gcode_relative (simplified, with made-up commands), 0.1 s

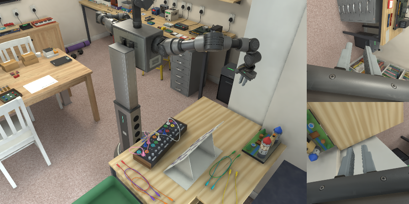R 282 -739 1243, 13 16 -98, 18 97 18, 16. L 573 500 1159, 71 0 -70, 66 -34 67, 25. Base. Camera -1047 -1239 2115, 56 56 -62, 70 -72 -2

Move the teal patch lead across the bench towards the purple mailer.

T1 G91 G1 X-20.4 Y-17.6 Z-10.5 A-0.3 B1.0 C0.2 S16.2
